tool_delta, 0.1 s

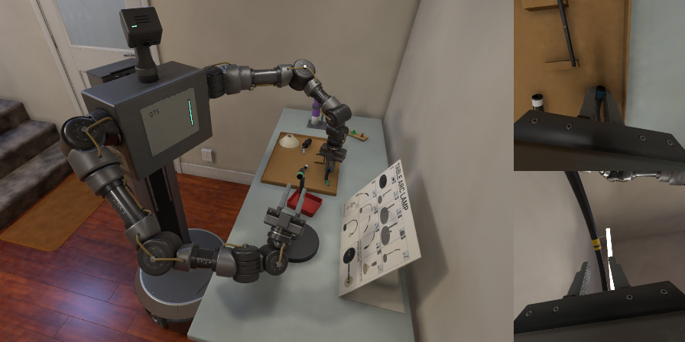R 116 565 628, 34 -65 68, -92 -10 37, 34. L 349 845 1090, 0 100 0, 83 0 -56, 15. Base. Camera 863, 0 62 79, 100 0 0

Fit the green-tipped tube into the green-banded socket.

R499503500499502500500 L500500496500500500485 B500500500
